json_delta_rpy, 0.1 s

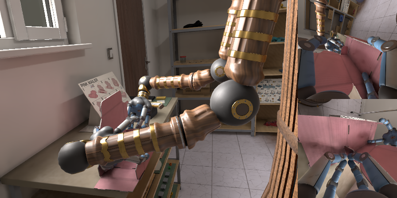R 586 -144 39, 4 75 -66, 66 47 58, 12, tips 0 -16 179, 14 0 178, 0 16 179, -15 0 179. L 532 94 94, -6 -95 -30, -87 20 -44, 170, tips 0 95 179, 94 0 179, 0 -95 179, -93 0 179. Base. Camera 202 806 454, 29 -92 -25, -96 -28 -8

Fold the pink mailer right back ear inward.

{"right": {"position": {"x": -4.4, "y": 4.8, "z": 0.4}, "rotation": {"roll": -1.4, "pitch": -3.1, "yaw": -1.5}}, "left": {"grip": 0.85}}
